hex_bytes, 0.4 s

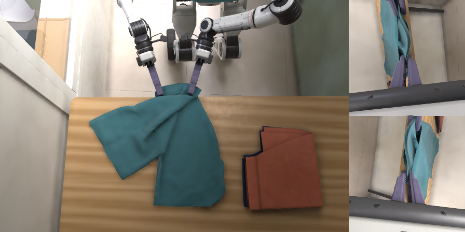R -58 1181 410, 32 45 -84, 0 -88 -47, 8. L 70 1179 415, -27 40 -87, 0 91 42, 5. Base. Camera 1193, 0 97 25, 100 0 0

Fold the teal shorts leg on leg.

81589D7C381D7F37F2F0080275E7C87CB7E77E5F7D800800800
